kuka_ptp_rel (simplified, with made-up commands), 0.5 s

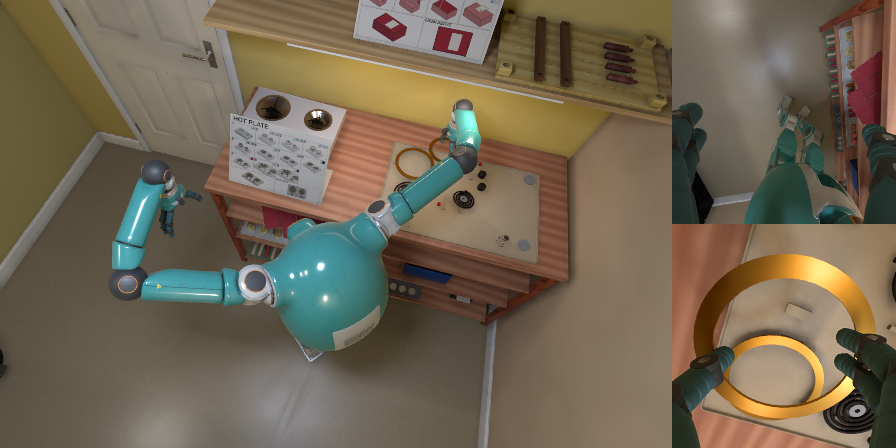R joints 63 115 -85 64 -58 77 -18, 239 -749 994, -2 0 -100, -94 35 2, 84, tips 0 -51 146, 12 50 147, -12 51 147. L joints 113 91 -70 108 -60 109 -14, 358 320 1197, 0 0 -100, 47 -88 0, 126, tips 0 75 145, 12 -74 147, -12 -74 147. Torso joints 480. Base. Camera -398 248 2313, 38 -27 -89, -52 -85 3

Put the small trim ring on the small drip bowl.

R: PTP_REL {A1 12.82, A2 -10.79, A3 0.90, A4 0.73, A5 -9.62, A6 5.61, A7 24.60}
R: GRIP(125.5)
R: SET_thumb({thumb_x 0.0, thumb_y -2.3, thumb_z -1.2})
R: SET_index({index_x 0.0, index_y 2.3, index_z -1.5})
R: SET_middle({middle_x 0.0, middle_y 2.3, middle_z -0.7})
L: PTP_REL {A1 0.27, A2 0.16, A3 0.17, A4 0.03, A5 0.09, A6 0.18, A7 0.05}
SET_torso({t1 -1.0})
